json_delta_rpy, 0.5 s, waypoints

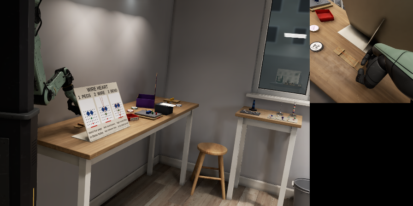R 662 -87 85, 29 21 -93, -24 -93 -28, 4, tips 22 39 128, 24 73 130, 8 52 90, -13 48 80. Base. Camera -1205 -540 581, 98 -2 -20, 0 -100 9

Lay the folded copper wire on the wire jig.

{"arm": {"position": {"x": 3.4, "y": -6.0, "z": -45.8}, "rotation": {"roll": -2.4, "pitch": 11.2, "yaw": -33.5}, "thumb": {"thumb_x": -0.1, "thumb_y": -0.3, "thumb_z": -0.2}, "index": {"index_x": -0.3, "index_y": -0.7, "index_z": 0.7}, "middle": {"middle_x": -0.9, "middle_y": 0.0, "middle_z": 0.2}, "ring": {"ring_x": 0.0, "ring_y": -0.8, "ring_z": 0.1}}, "base": {"forward": 0.1, "left": 0.0, "turn_left": 0.0}}
